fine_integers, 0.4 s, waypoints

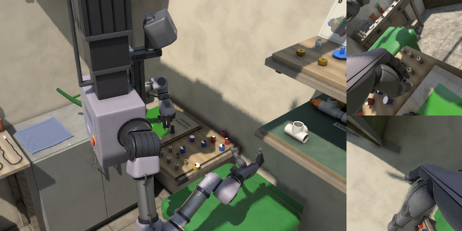R 479 -197 371, 36 91 21, 93 -32 -19, 96, tips 15 -12 123, 26 105 124, 5 106 125, -16 106 122, -40 102 103. L 368 393 138, 0 0 -100, 9 100 0, 8, tips 15 -35 124, 21 -59 125, 5 -58 125, -12 -43 56, -28 -40 51. Base. Camera -276 -1206 1385, 33 76 -57, 92 -40 0
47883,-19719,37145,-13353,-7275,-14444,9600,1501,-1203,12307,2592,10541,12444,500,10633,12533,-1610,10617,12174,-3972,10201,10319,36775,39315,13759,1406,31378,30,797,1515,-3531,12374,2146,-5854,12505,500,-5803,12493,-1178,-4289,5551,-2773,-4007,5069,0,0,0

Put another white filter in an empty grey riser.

47885,-19706,37146,-13351,-7266,-14453,9600,1499,-1201,12307,2591,10539,12445,500,10631,12533,-1610,10615,12175,-3972,10200,10320,31939,53376,14320,4326,31105,-18,0,1611,-4499,12072,2154,-5441,12336,500,-5312,12292,-1163,-4248,5573,-2736,-3942,5117,0,5,0
